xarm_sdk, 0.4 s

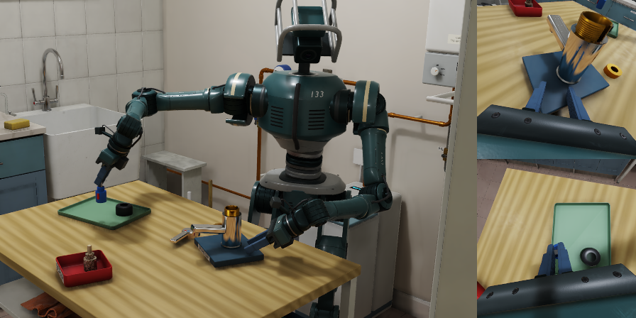R 412 -560 140, 0 -51 -86, -100 2 -1, 7. L 522 -44 36, 8 -84 -54, -100 -9 0, 40. Base. Camera 2095 343 753, -93 -25 -28, -27 96 2
right.set_servo_cartesian([412.0, -560.0, 139.5, -179.6, -30.4, -91.1])
right.set_gripper_position(57)
left.set_servo_cartesian([522.0, -43.9, 36.3, -179.8, -57.1, -85.1])
left.set_gripper_position(313)
base.move(0.0, 0.0, 0.0)

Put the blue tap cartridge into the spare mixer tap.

right.set_servo_cartesian([424.3, -517.1, 184.3, -180.0, -30.4, -74.0])
right.set_gripper_position(3)
left.set_servo_cartesian([520.1, -41.3, 15.7, -180.1, -54.6, -84.9])
base.move(0.1, 0.0, 0.0)
